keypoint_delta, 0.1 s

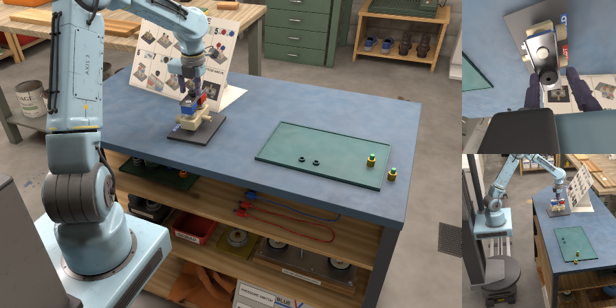R -120 538 1049, 0 100 0, -91 0 40, 40. Base. Camera 675, -2 59 81, 100 3 0

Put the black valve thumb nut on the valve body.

R501500500501500504499500498
